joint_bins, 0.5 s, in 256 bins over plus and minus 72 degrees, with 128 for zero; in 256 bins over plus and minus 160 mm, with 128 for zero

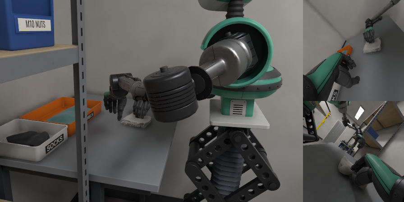R joints 8 35 -5 77 115 -89 -99, 393 -212 21, 4 67 -74, 4 74 67, 3, tips 16 36 124, 21 54 126, 2 54 126, -13 49 122, -27 49 109. L joints 67 65 -81 123 77 -33 -6, 418 75 131, 12 -20 -97, -46 86 -23, 33, tips 15 -23 124, 21 -71 126, 5 -71 125, -12 -71 121, -28 -73 109. Torso joints 308. Base. Camera 106 942 470, 20 -94 -29, -97 -22 5

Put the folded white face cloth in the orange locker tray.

125 133 130 141 133 131 138 0 128 128 128 128 128 128 128 127 128 128 128 128 128 128 128 128 128 128 128 128 128 128 87 128 128 128 128 128 128 128 128 128 128 128 128 128 128 128 128 128 128 128
